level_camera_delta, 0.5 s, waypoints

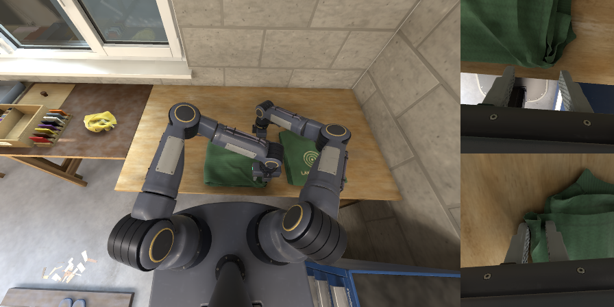R 159 800 524, 0 99 -13, -3 -13 -99, 20. L 145 726 272, -1 100 0, 100 1 -3, 55. Base. Head -2 61. Camera 1579, 0 88 48, 100 0 0

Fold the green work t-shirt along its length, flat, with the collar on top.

R500499497501500500494 B500500500 E500500
